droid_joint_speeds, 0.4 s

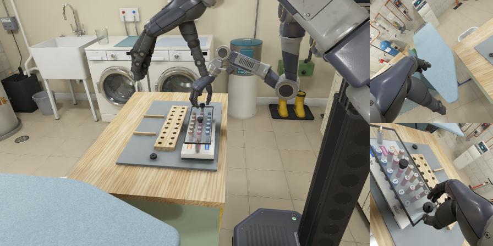R joints 86 4 -70 108 30 -82 -45, 421 -224 114, 0 -1 -100, 85 53 0, 37, tips 15 21 124, 24 73 125, 7 73 126, -10 40 64, -22 40 57. L joints 81 90 -49 106 87 -96 23, 420 362 471, 0 0 -100, -100 0 0, 96, tips 15 12 123, 21 -106 124, 4 -106 125, -13 -107 122, -28 -104 102. Torso joints 684. Base. Camera 321 816 627, 15 -85 -50, -99 -15 -5

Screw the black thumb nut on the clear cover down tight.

[-0.79, 1.15, 0.11, -0.79, 1.44, -0.37, -1.23, 0.61, 0.000, 0.000, 0.000, 0.000, 0.000, 0.000, 0.000, 0.000, 0.000, 0.000, 0.000, 0.003, -0.001, 0.000, 0.004, 0.00, 0.00, 0.00, 0.00, 0.00, 0.00, 0.00, 0.00, 0.000, 0.000, 0.000, 0.000, 0.000, 0.000, 0.000, 0.000, 0.000, 0.000, 0.000, 0.000, 0.000, 0.000, 0.000, 0.000, 0.000, 0.000, 0.000]
